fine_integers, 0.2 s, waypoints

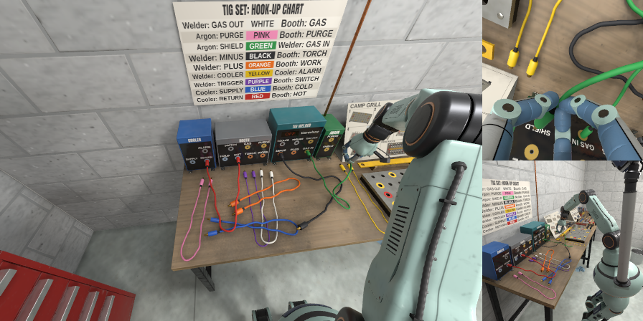R 519 -341 137, 22 -1 -98, 11 99 1, 0, tips 0 -13 147, 2 3 146, -7 4 142. Base. Head -8 46. Camera 52 199 685, 69 -10 -72, -14 -99 0
51902,-34119,13739,1592,29133,24,18,0,-1317,14671,215,282,14591,-651,383,14181,0,0,0,-1376,8032

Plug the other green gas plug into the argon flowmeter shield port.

54892,-33730,9341,1651,29062,-23,2512,0,1357,12977,-2671,-1506,11803,1543,-901,12398,-12,2,0,-1371,8032
